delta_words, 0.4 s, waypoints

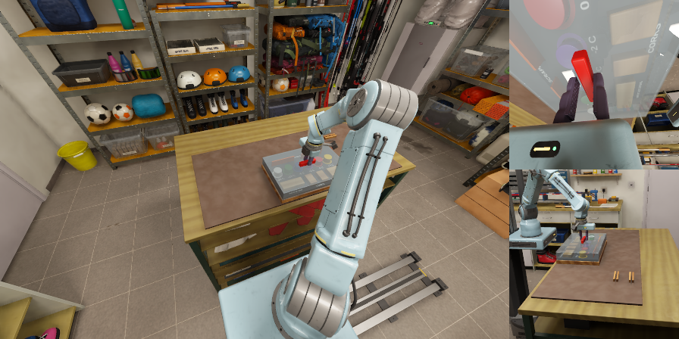R 244 574 616, 1 100 1, 34 0 -94, 23. Base. Camera 672, 0 71 70, 100 0 0

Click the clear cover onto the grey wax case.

R right 5 up 61 near 17 tipaway 0 open 40
